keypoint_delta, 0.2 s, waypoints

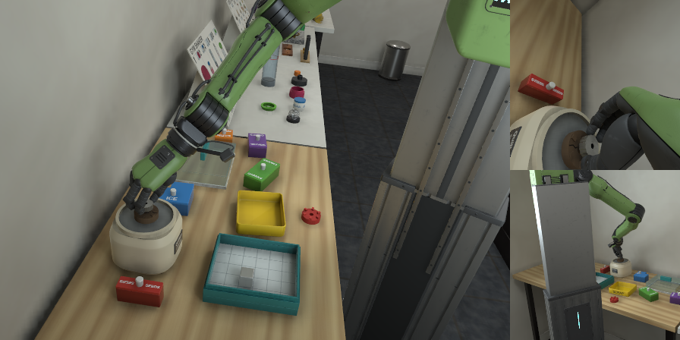R -172 540 685, -32 93 19, -58 -3 -82, 26, tips 14 25 124, 24 66 125, 6 66 125, -10 43 56. Base. Camera 683, 5 54 84, 100 -10 0

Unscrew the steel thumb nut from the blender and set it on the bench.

R466493503598514461535513524t501494500i500507500m500508500r500497507 B500500500
